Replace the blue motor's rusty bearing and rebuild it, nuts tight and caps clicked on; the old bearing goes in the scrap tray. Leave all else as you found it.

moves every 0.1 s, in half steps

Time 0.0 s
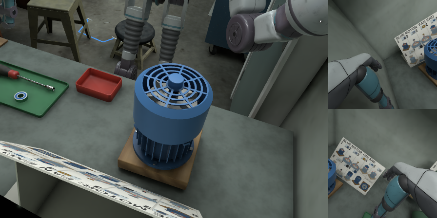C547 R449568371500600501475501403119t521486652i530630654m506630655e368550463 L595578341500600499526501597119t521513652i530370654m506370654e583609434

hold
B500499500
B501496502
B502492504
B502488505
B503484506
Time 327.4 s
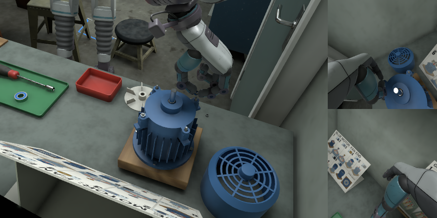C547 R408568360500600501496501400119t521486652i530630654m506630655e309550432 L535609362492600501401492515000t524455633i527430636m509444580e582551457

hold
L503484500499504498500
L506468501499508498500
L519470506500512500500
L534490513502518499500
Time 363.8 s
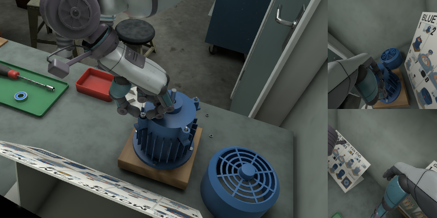C547 R408568360500600501496501400119t521486652i530630654m506630655e309550432 L505613346507600500400507503002t523457633i527426636m509445582e553529422

Lm500500507
L500502500500504500500m500500507
L500500500500510500500m500501506e505490504
L503498500501530502500m500501505e523480515
L504492502501566504500
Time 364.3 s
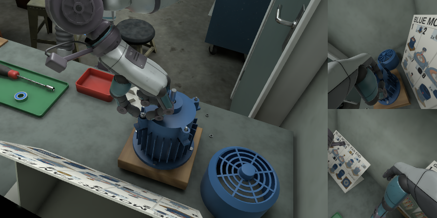C547 R408568360500600501496501400119t521486652i530630654m506630655e309550432 L505613346507600499402507520002t524458633i527426636m509446592e555527424

L505492504502594506500e581470565
L507494503504610509500e594470583
L506496501505612511500
L506502501506608508500e579486586
L503498498506600508500
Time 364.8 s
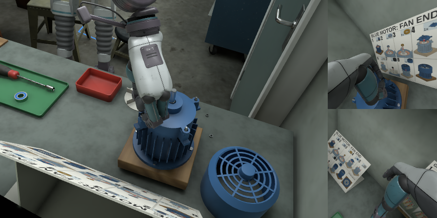C547 R408568360500600500496500400119t521486652i530630654m506630655e309551432 L506612347502600502463499593002t524458633i527426636m509446592e575521442

L500496497505586506500
L502500499505574506500e530486538
L503500498504570505500e515472521
L502498496504566505500
L500500497504560502500
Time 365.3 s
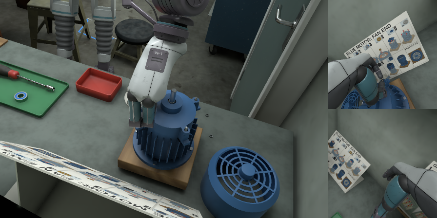C547 R408568360500600500496500400119t521486652i530630654m506630655e309550432 L506612346503600506529494595002t524458633i527426636m509446592e582516451

L502504499504556502500
L500504497504550502500
L500504497501542502500e495504494
L500504500501528502500
L503502498501514502500
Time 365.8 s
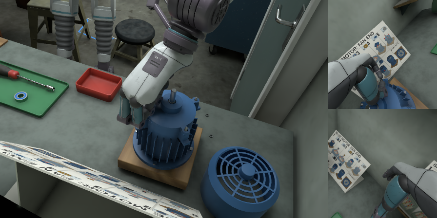C547 R408568360500600501496501400119t521486652i530630654m506630655e309550432 L506613346505600506562492578001t526457633i527426636m509446592e581516449

hold
L504504499t497501500
Li500501500
Lt498497501i501504500
L504504499500500500500t498496501i501506500
Li501506500
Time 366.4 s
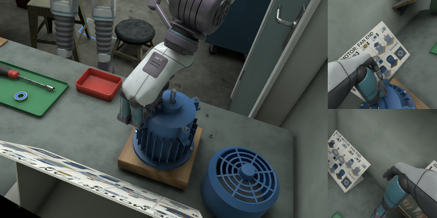C547 R408568360500600501496501400119t521486652i530630654m506630655e309550432 L506613346505600506562492578000t525454633i527428636m509446592e581517449

Lt499496500i500500499
Lt500500499i500503498
Lt500496497i501506496m500500498
Lt501494496i502510496m500501496
Lt501493496i502510495
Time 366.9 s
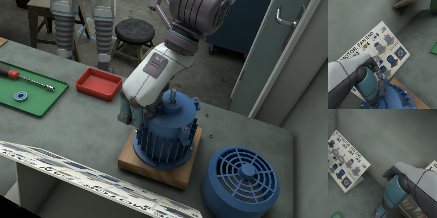C547 R408568360500600501496501400119t521486652i530630654m506630655e309550432 L506613346505600506562492578000t525453633i527428636m509446591e581517449

Lm500500496
Lm500500496
L502502503500496500500m500500496
L502502503500488500500m500500496
L504502502498474501500
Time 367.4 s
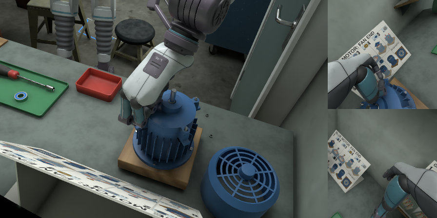C547 R408568360500600501496501400119t521486652i530630654m506630655e309550432 L506613346505600506559492580000t525453633i527429636m509446584e581516449

L505502504498458501500m500500496
L505502504498448501500
L502504503498444501500
L502504503496440501500m500499498
L502502503494434499500
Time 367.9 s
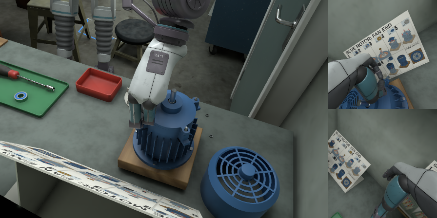C547 R408568360500600501496501400119t521486652i530630654m506630655e309550432 L506613346500600506517494598000t525453633i527429636m509446580e582517450

L502502503493432497500
L501502502493426497500
L500502503492414496500e463510452
L498502501493402493500
L497502500494392492500e426514418
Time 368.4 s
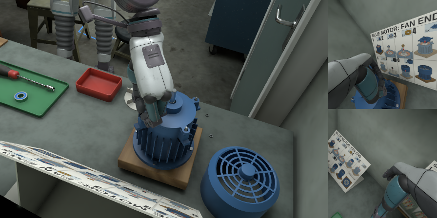C547 R408568360500600501496501400119t521486652i530630654m506630655e309550432 L506613347500600499445500583000t525454633i527429636m509445579e574521441

L496502498494388492500
L495502496495398489500e410520419
L495502496499414488500
L496502495501434492500
L498502497501454494500
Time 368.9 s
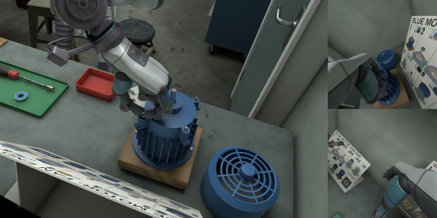C547 R408568360500600501496501400119t521486652i530630654m506630655e309550432 L506613347506600499401506514000t524454633i527430636m509445579e555526424

L498502497500476497500
hold
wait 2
Lt501493497i501506497m500499499
L499502496t500498499i500502499m500499500
Lt500501500i500499500m500501500
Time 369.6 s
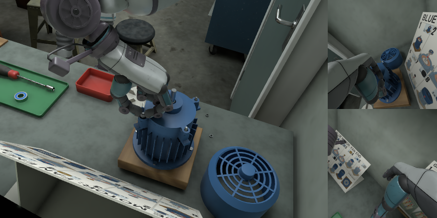C547 R408568360500600501496501400119t521486652i530630654m506630655e309550432 L505613347507600500400507503000t524454633i527429636m509444579e553528422

Lm500501501
Lt500502500i500499500
Lt500502500i500499500
Lt500503500i499497500
Li500497500m500500501
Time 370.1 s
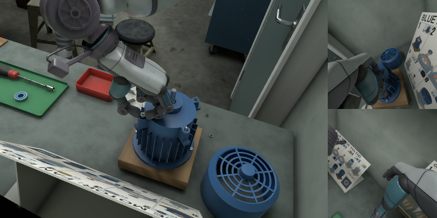C547 R408568360500600501496501400119t521486652i530630654m506630655e309550432 L505613346507600500400508503000t524457633i527427636m509445580e552528422

Lm500501507
Lm500501509
Lm500501509e499492498
L500502500500506500500m500499506
L500498500500520500500m500499504
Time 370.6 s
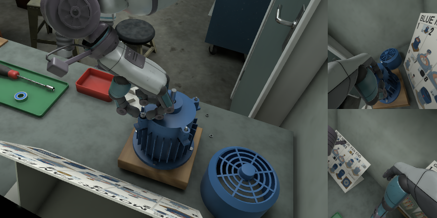C547 R408568360500600501496501400119t521486652i530630654m506630655e309550432 L505613346508600499401508507002t524458633i527425636m509446591e553527422

L504496502502552503500
L506492501502584506500e571470555
L507492503501604509500m499500501e589466576
L507496503504614509500e594474590
L507500503506610508500m500500501
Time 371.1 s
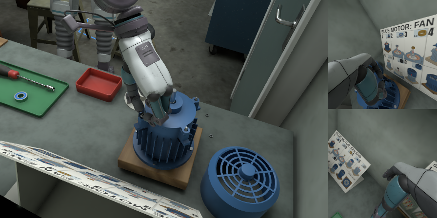C547 R408568360500600500496500400119t521486652i530630654m506630655e309550432 L506612347503600500440502580002t524458633i527425636m508446593e570520437

L504502502506602508500e570490580
L502500499506592508500
L500496497505580506500
L500498497505570504500e519478526
L502500496505566504500
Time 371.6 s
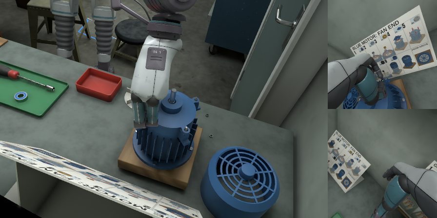C547 R408568360500600501496501400119t521486652i530630654m506630655e309550432 L506612347503600505513495599002t524458633i527425636m509446593e581517450

L500500497505562504500e504482505
L502504499504558502500
L500502497502552503500
L500502497502546503500
L499504498501536502500
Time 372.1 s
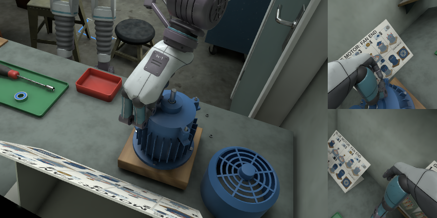C547 R408568360500600501496501400119t521486652i530630654m506630655e309550432 L506613346505600506558492581002t526458633i527425636m509446593e581515450

L502504499501518502500t499500500e496502495
Lt498500500
hold
Lt497501500
Lt497499500i500503499
L504504499500502500500t498496500i500506499
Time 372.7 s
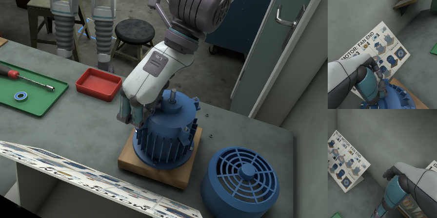C547 R408568360500600501496501400119t521486652i530630654m506630655e309550432 L506613346505600506562492578000t526456633i527427636m509446593e581515449

hold
Lt498497501i500500499
Lt499497501
Lt500500499i501503499m500500499
Lt500498498i501507498m500500497
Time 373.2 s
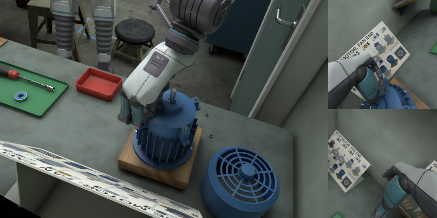C547 R408568360500600501496501400119t521486652i530630654m506630655e309550432 L506613346505600506562492578000t525452633i527427635m509446593e581515449

Lt500496496i502510496m500501496
Lt500495497m500500496
Lm500500496
L502504503501498502500m500500496
L501504502501492502500m500500496
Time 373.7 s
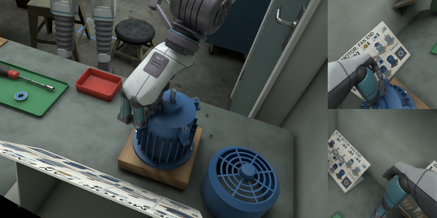C547 R408568360500600501496501400119t521486652i530630654m506630655e309550432 L506613346505600506561492579000t525453633i528428635m509446586e581515449

L501504502500482500500m500500496
L504504502498466501500e507502510
L505504504498452501500m500500496
L505504504497446500500
L502504503497442500500
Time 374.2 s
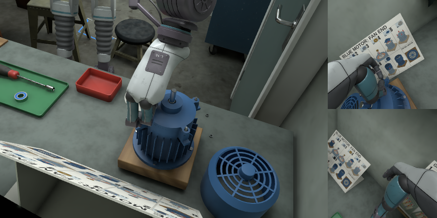C547 R408568360500600501496501400119t521486652i530630654m506630655e309550432 L506613346502600506528494596000t525453633i528428635m509446581e582515450

L502504503496436501500t501494496m500499498
L502504503494432499500e491510487
L501504502494430499500
L501502502493420497500
L498502501492408496500e455512444
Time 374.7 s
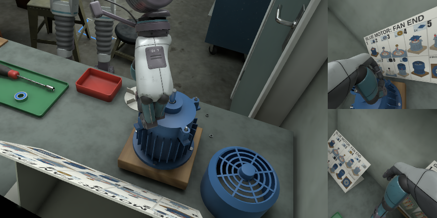C547 R408568360500600501496501400119t521486652i530630654m506630655e309550432 L506613347499600501461499592000t525454632i528429635m509445579e578519446

L496502501493398493500
L494502499493388490500e415514409
L493502497497390490500
L495502496499404488500e413522424
L496502495500424490500
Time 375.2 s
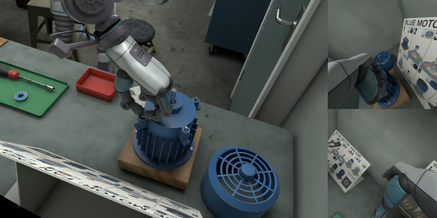C547 R408568360500600501496501400119t521486652i530630654m506630655e309551432 L506613347505600498403506524000t524454632i528430635m509445579e560523427

L496500495501446494500t502492497i501506497
L498502497502466496500
L499502496500484497500
L499502496
hold
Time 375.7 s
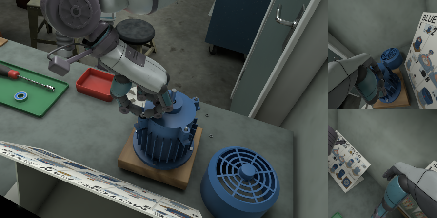C547 R408568360500600500496500400119t521486652i530630654m506630655e309550432 L505613347507600499400507503000t523454632i528429635m509445579e553527422

hold
Lt501496498i500504498
Lt501500500i500501500
Lt500501500i500499500
hold
Lt500502500i500498500
Lt500502500i500498500
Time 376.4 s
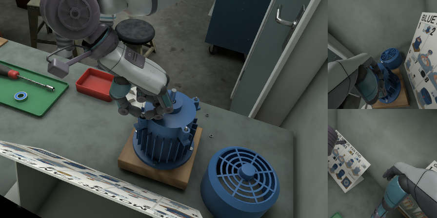C547 R408568360500600501496501400119t521486652i530630654m506630655e309551432 L505613346508600499400508503000t523455632i527428636m509445579e552527422

Lt500502500i500498500m500501503
Lm500500507
L500500500500504500500i499499500m500502509
L500500500500510500500t501501501m500501509e505490504
L503498500501534502500m500500507e524480517
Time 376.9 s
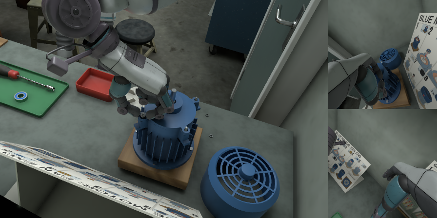C547 R408568360500600501496501400119t521486652i530630654m506630655e309550432 L505613346508600499401508510000t524457633i527426636m509447589e553526422

L504492499501568504500
L507492503503596508500e582470566
L507494503504612509500e592470584
L505498504504614509500
L504500502506606508500e578488584
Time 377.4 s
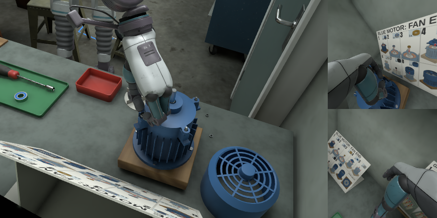C547 R408568360500600500496500400119t521486652i530630654m506630655e309550432 L506612347502600500448501585001t524458633i527426636m509446592e572519439

L504502499506598508500m500500501
L500498497506586508500
L500498497505574506500e526482536
L500498497505568504500e510472517
L500498497504564502500
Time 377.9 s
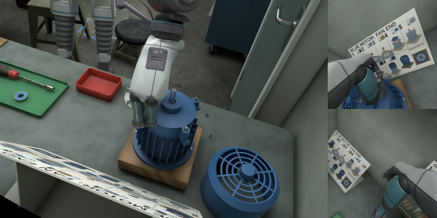C547 R408568360500600500496500400119t521486652i530630654m506630655e309550432 L506612346503600506519494598001t524458633i527426636m509446593e581515450

L502502499504558502500
L502506499504554502500e499494498
L500504497502550503500
L499504496501542502500
L499504498501528502500
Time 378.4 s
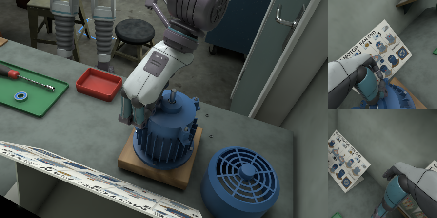C547 R408568360500600501496501400119t521486652i530630654m506630655e309550432 L506613346505600506560492580001t526457633i527426636m509446593e581514449

hold
Lt497501500
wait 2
Lt496502500
hold
Lt496502500
hold
Lt496502501
Li500501500
Lt498497501i500504500
